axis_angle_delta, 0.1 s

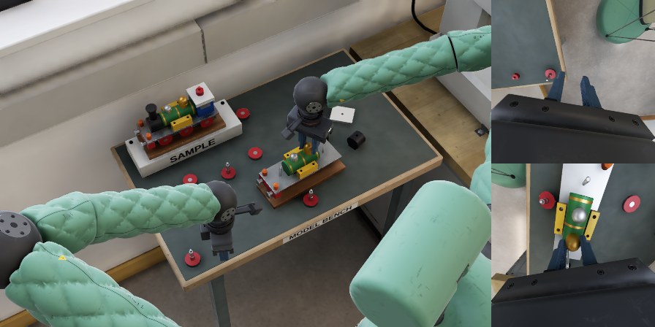R 646 -373 132, 0 -1 -100, 96 26 0, 26. L 555 11 171, 1 0 -100, -82 58 -1, 31. Base. Camera -73 438 1552, 45 -37 -81, -67 -74 -4

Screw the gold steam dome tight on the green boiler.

right position: 0.0 0.3 -0.1; rotation: 0.02 0.00 -1.00 11.6; gripper: 1.6
left position: 0.0 0.0 0.1
base: 0.0 0.0 0.0
